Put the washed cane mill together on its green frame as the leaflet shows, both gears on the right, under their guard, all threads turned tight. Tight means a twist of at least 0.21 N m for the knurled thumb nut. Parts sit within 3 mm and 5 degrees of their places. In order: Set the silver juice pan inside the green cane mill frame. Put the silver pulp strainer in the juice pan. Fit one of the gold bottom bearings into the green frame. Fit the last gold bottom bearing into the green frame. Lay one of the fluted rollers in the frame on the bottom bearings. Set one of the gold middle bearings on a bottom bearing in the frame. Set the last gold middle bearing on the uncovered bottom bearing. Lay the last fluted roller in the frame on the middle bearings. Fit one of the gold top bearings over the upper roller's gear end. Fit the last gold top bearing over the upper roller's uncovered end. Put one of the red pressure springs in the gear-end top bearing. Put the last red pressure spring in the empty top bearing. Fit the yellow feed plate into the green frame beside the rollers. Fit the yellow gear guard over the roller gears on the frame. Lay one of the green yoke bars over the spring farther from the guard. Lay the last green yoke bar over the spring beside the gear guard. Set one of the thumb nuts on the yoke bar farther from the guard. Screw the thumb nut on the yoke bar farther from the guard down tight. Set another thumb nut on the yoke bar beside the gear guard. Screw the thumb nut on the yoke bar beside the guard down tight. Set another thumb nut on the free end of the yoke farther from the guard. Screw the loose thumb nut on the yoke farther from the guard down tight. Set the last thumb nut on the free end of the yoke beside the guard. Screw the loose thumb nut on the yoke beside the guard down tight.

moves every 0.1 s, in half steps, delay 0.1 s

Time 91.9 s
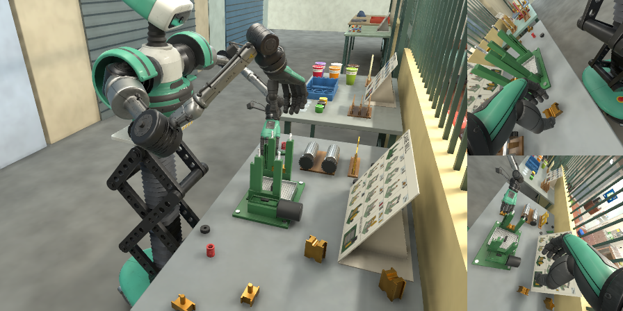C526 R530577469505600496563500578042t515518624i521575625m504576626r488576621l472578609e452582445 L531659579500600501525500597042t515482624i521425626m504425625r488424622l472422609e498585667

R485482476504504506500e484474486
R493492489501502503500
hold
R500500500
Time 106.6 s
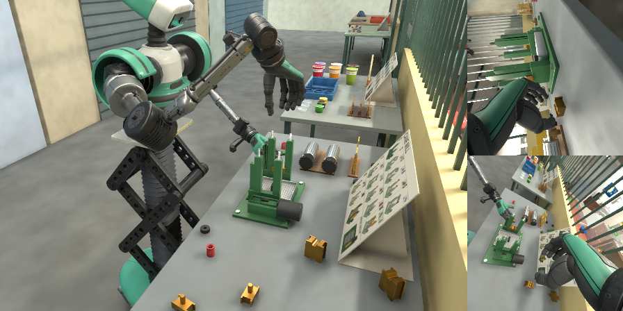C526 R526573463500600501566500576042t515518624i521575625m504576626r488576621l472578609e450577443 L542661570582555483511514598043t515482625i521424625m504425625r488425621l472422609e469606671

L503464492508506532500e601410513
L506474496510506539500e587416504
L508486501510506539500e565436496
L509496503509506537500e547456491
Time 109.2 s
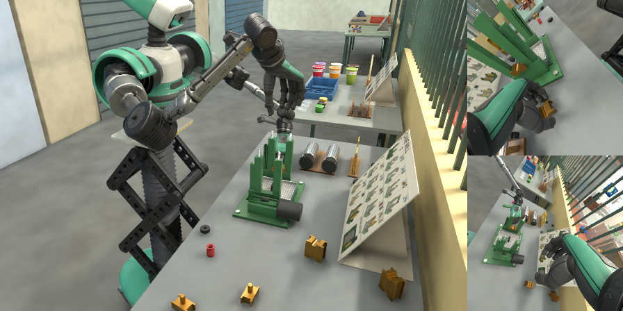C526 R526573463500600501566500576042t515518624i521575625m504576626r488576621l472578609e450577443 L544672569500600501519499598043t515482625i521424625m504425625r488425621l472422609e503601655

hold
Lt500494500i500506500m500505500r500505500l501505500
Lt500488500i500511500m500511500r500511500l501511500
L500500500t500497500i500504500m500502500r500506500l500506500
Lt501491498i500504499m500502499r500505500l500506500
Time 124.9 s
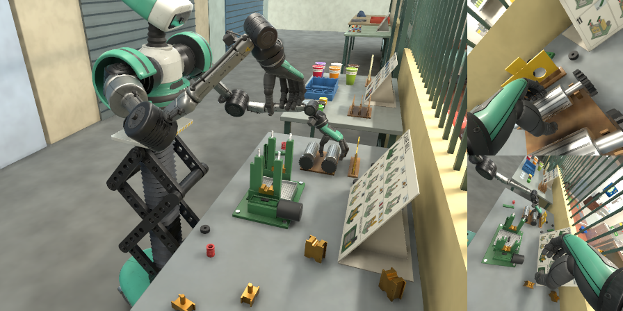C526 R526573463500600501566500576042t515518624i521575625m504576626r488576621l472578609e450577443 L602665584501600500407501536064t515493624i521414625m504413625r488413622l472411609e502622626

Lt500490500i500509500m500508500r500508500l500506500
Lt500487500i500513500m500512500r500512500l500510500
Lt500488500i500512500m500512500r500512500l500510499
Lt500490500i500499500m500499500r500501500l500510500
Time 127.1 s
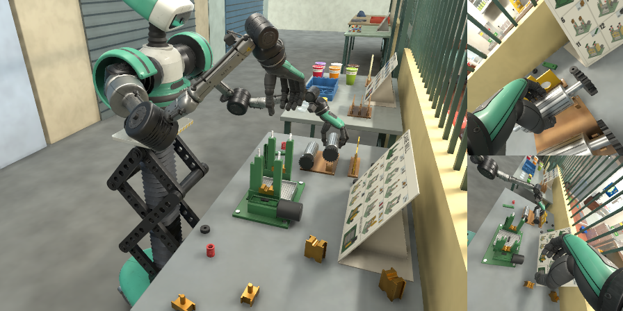C526 R527573463499600501566500576042t515518624i521575625m504576626r488576621l472578609e450577443 L598645576501600500407501536043t517481624i521423625m504423625r487423621l472426609e505620625

L460418442
L460420442
L456424443
L452426442
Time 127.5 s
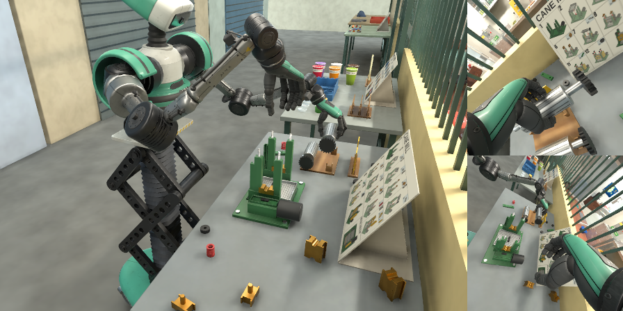C526 R527573463500600501566500576042t515518624i521575625m504576626r488576621l472578609e450577443 L591632565501600500407501536043t516481624i521423625m504423625r487423621l472426609e506619622

L449430445t499469491l501502500
L445430444
L441434442
L439438442
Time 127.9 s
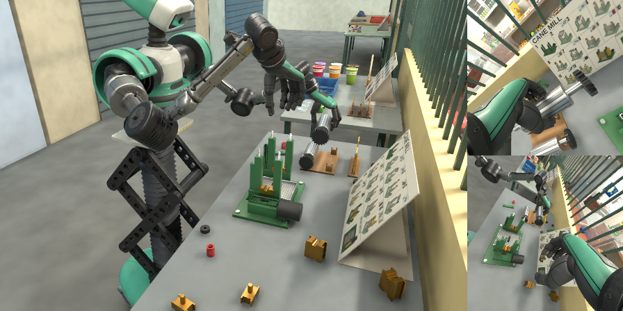C526 R527573463500600501566500576042t515518624i521575625m504576626r488576621l472578609e450577443 L579617552501600500407501536043t516481624i521423625m504423625r487423621l473426609e510617613

L437442443
L434444446
L430450445
L426456444500502500500e511482468
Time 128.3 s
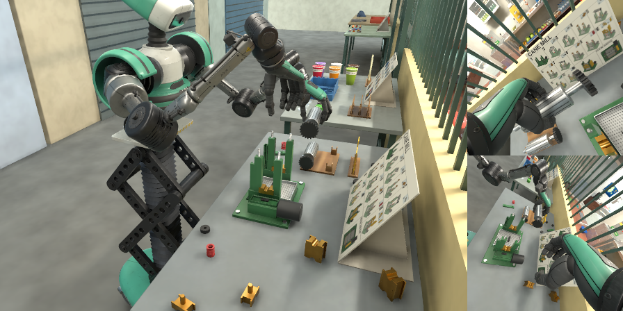C526 R527573463500600501566500576042t515518624i521575625m504576626r488576621l472578609e450577443 L565607540501600500407501536043t516481624i521424625m504423625r487423621l473426609e511615604

L422462444e515476480
L420470448e518474485
L416484449e515478486
L415498451t498468490r501503500l500501500e516476491
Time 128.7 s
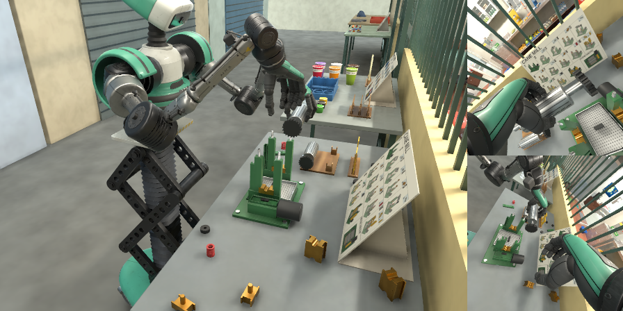C526 R527573463500600501566500576042t515518624i521575625m504576626r488576621l472578609e450577443 L550602529501600500407501536043t516482624i521424625m504423625r487423621l473426609e514611601

L422520457e509488497
L433536467e494510498
L454540480e485522499
L473530491e488520504
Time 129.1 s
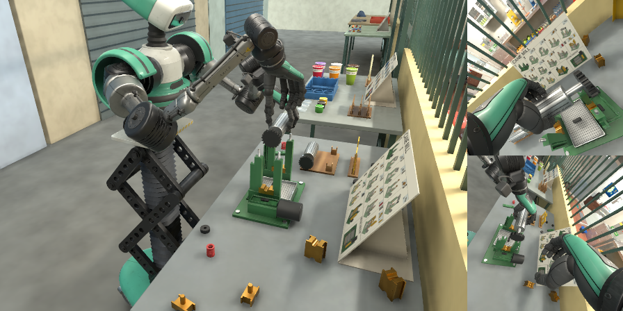C526 R527573463500600501566500576042t515518624i521575625m504576626r488576621l472578609e450577443 L535609521501600500407501536043t515481624i521424625m504423625r488422622l472425609e515609599

L486514497e494512506
L494502500e497506503
L498494499e502500501
hold
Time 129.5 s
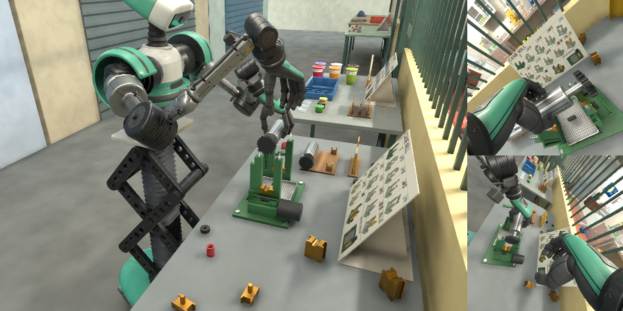C526 R527573463500600501566500576042t515518624i521575625m504576626r488576621l472578609e450577443 L533613520501600500407501536043t514481624i521424625m504423625r488422622l472425609e513612600

hold
L500492500498500499500t500469490m501510497
hold
L497494501
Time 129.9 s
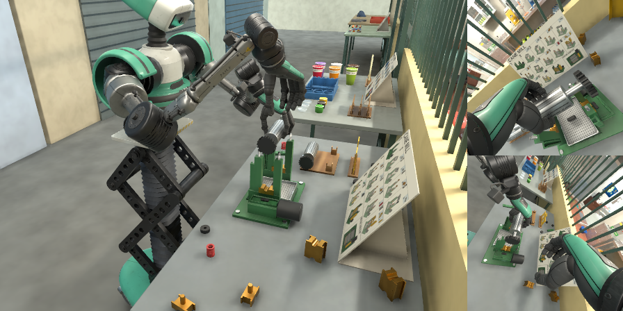C526 R527573463500600501566500575042t515518624i521575625m504576626r488576621l472578609e450577443 L533613520501600499407501536043t514482624i521424625m504423625r488422622l472425609e513612600

L497496501
L497512501
L498530499502498501500
L498548499503496499500t501468491
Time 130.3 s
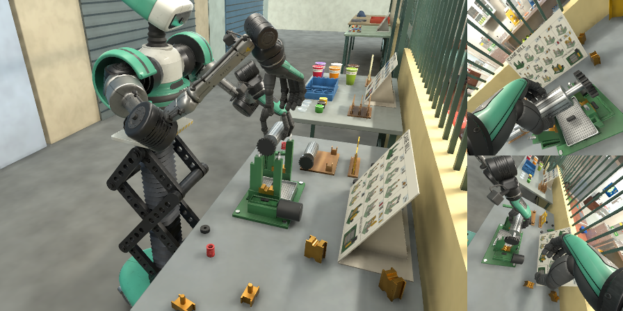C526 R527573463500600501566500576042t515518624i521575625m504576626r488576621l472578609e450577443 L533617520501600500407501536043t514482624i521424625m505423625r488422622l472425609e512614601

L497560501
L497568501
L497572501
L497576501
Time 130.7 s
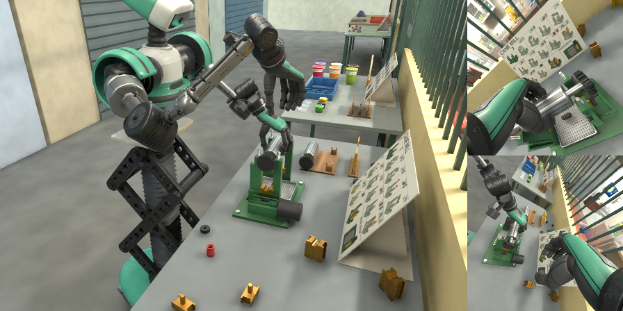C526 R527573463500600501566500576042t515518624i521575625m504576626r488576621l472578609e450577443 L533632520501600501406501535043t515482624i521424625m505423625r488422622l472425609e507619606

L497574501e483518526
L497566501e487514521
L499556502e486512516
L497540501e488510511
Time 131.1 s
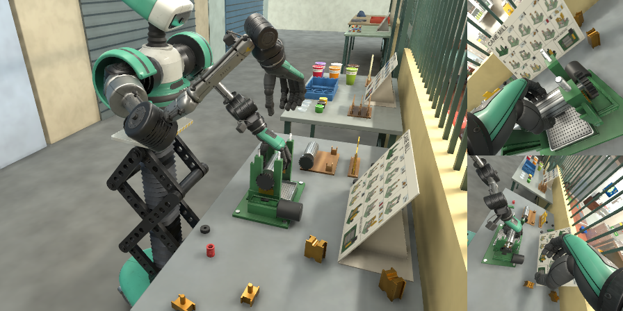C526 R527573463500600501566500576042t515518624i521575625m504576626r488576621l472578609e450577443 L533648520501600501406501535043t515482624i521424625m505424625r488422622l472425609e504623610

L497526501e494506506
L497518501
L499516502
L497510501
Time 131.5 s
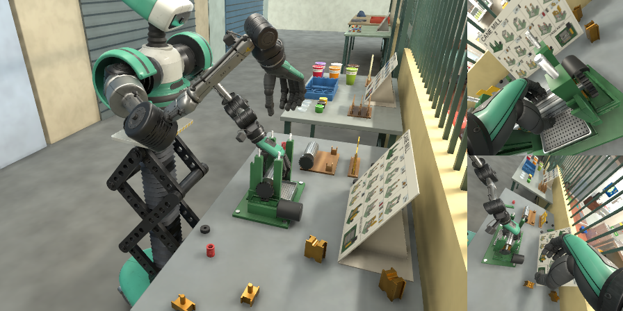C526 R527573463500600501566500575042t515518624i521575625m504576626r488576621l472578609e450577443 L533653520502600500406501535043t515482624i521424625m505423625r488422622l473425609e503624611

Lt502468491l499502500
hold
hold
L500494500500500500500
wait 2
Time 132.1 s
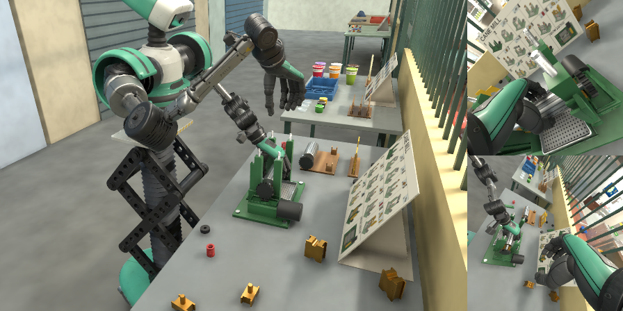C526 R527573463500600501566500576042t515518624i521575625m504576626r488576621l472578609e450577443 L533654519502600500406502535043t515482624i522424625m505423625r488422622l472425609e502624611

L497494501
hold
L500494500
Lt503468491l501503500
hold
L497500501t502477495i499512498m500507499r500502500l500502500
L496504501t500493499i500503500m500502500r500501500l499500500
